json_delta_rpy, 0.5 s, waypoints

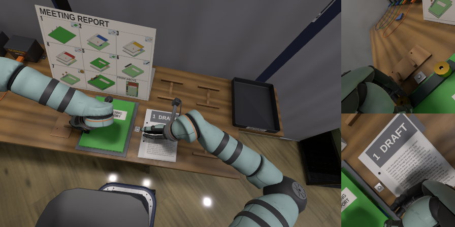R 397 -90 109, 1 94 -34, 0 -34 -94, 15, tips 13 26 104, 18 53 105, 3 53 105. L 398 137 46, 0 0 -100, 6 -100 0, 13, tips 15 -26 104, 18 -51 106, 4 -52 105. Base. Camera 212 -136 679, 43 -5 -90, 12 -99 12

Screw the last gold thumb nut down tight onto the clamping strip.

{"right": {"position": {"x": -0.8, "y": -0.8, "z": 0.4}, "rotation": {"roll": 0.0, "pitch": -0.1, "yaw": 0.0}, "thumb": {"thumb_x": 0.0, "thumb_y": -0.7, "thumb_z": 0.0}, "index": {"index_x": 0.8, "index_y": -0.1, "index_z": -0.1}, "middle": {"middle_x": 0.0, "middle_y": -0.1, "middle_z": 0.0}}, "left": {"position": {"x": -3.3, "y": -2.2, "z": 0.9}, "rotation": {"roll": 0.2, "pitch": 0.1, "yaw": -57.5}, "grip": 0.00, "thumb": {"thumb_x": -4.1, "thumb_y": -16.9, "thumb_z": -6.5}, "index": {"index_x": -1.5, "index_y": 13.3, "index_z": -5.5}, "middle": {"middle_x": 0.3, "middle_y": 6.3, "middle_z": -2.9}}, "base": {"forward": -0.1, "left": 0.1, "turn_left": 0.0}}
